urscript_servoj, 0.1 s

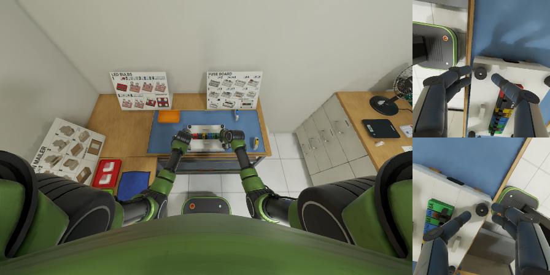R joints -10 1 82 18 -46 151, 516 -120 106, 0 0 -100, -86 -51 0, 36, tips 0 -27 145, 12 26 146, -12 26 146. L joints -16 0 83 -16 -46 -154, 513 123 107, 0 0 -100, 100 5 0, 35, tips 0 27 145, 12 -25 146, -12 -25 146. Torso joints 841. Base. Head 0 63. Camera 96 0 1027, 45 0 -89, 0 -100 0
servoj([-0.1735, 0.0170, 1.4313, 0.3130, -0.8071, 2.6426]) # right
rq_move(183) # right
set_thumb([0.000, -0.027, 0.145]) # right
set_index([0.012, 0.026, 0.146]) # right
set_middle([-0.012, 0.026, 0.146]) # right
servoj([-0.2709, 0.0036, 1.4479, -0.2831, -0.7970, -2.6904]) # left
rq_move(184) # left
set_thumb([0.000, 0.027, 0.145]) # left
set_index([0.012, -0.025, 0.146]) # left
set_middle([-0.012, -0.025, 0.146]) # left
set_torso([0.841])
set_base([0.000, 0.000, 0.0000])
set_head([0.0006, 1.0984])

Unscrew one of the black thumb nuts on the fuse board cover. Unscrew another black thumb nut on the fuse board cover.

servoj([-0.1712, 0.0253, 1.3871, 0.3255, -0.7722, 2.6242]) # right
rq_move(182) # right
servoj([-0.2717, 0.0121, 1.4002, -0.2937, -0.7552, -2.6730]) # left
rq_move(182) # left
set_thumb([0.000, 0.028, 0.146]) # left
set_index([0.012, -0.026, 0.146]) # left
set_middle([-0.012, -0.026, 0.146]) # left
set_base([0.000, 0.000, 0.0002])
set_head([0.0017, 1.0975])
